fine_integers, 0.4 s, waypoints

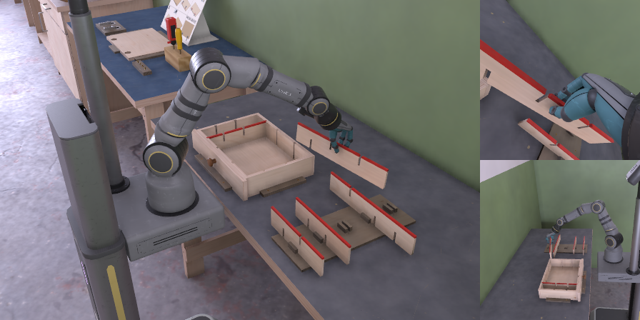R 559 -103 1002, 0 0 -100, 100 0 0, 2, tips 12 30 104, 21 42 106, 5 46 105. Base. Camera -289 -1119 1778, 38 76 -53, 88 -47 -4
55924,-10334,100198,-22207,-22197,-22,164,1226,2985,10410,2066,4237,10565,542,4582,10527,0,0,0

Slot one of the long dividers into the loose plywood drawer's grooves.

50876,2706,100165,-23176,-21614,-225,0,1551,4004,10101,1813,3489,10274,507,4222,10364,11,12,0
